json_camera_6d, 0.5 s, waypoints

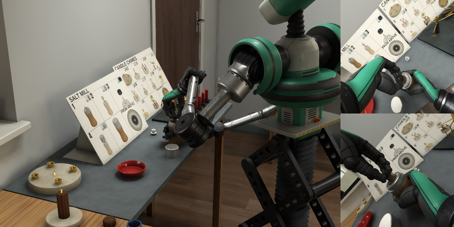R -13 83 2068, -81 31 -50, -59 -34 74, 0, tips 15 36 121, 22 58 123, 5 44 120, -12 51 119, -27 92 108. L 18 6 2059, 2 92 38, 84 19 -50, 17, tips 15 -28 124, 24 -60 125, 6 -59 125, -9 -41 57, -22 -41 52. Base. Camera 899, 0 -93 -37
{"right": {"position": [-0.013, 0.083, 2.068], "rotation": [-0.061, -0.889, -0.455, -0.586, -0.337, 0.737], "gripper": 0.000, "thumb": [0.015, 0.036, 0.121], "index": [0.022, 0.058, 0.123], "middle": [0.005, 0.044, 0.120], "ring": [-0.012, 0.051, 0.119], "little": [-0.027, 0.092, 0.108]}, "left": {"position": [0.018, 0.006, 2.059], "rotation": [0.538, -0.329, 0.776, 0.842, 0.191, -0.504], "gripper": 0.017, "thumb": [0.015, -0.028, 0.124], "index": [0.024, -0.060, 0.125], "middle": [0.006, -0.059, 0.125], "ring": [-0.009, -0.041, 0.057], "little": [-0.022, -0.041, 0.052]}, "base": [0.000, 0.000, 0.000]}

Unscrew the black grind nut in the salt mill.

{"right": {"position": [-0.013, 0.082, 2.067], "rotation": [-0.066, -0.888, -0.455, -0.584, -0.335, 0.740], "gripper": 0.000, "thumb": [0.019, 0.065, 0.108], "index": [0.021, 0.043, 0.118], "middle": [0.005, 0.044, 0.119], "ring": [-0.011, 0.051, 0.119], "little": [-0.026, 0.092, 0.108]}, "left": {"position": [0.024, 0.000, 2.063], "rotation": [0.027, -0.378, 0.925, 1.000, 0.006, -0.027], "gripper": 0.002, "thumb": [0.019, -0.057, 0.113], "index": [0.021, -0.045, 0.119], "middle": [0.005, -0.045, 0.118], "ring": [-0.009, -0.041, 0.057], "little": [-0.022, -0.042, 0.051]}, "base": [0.000, 0.000, -0.001]}
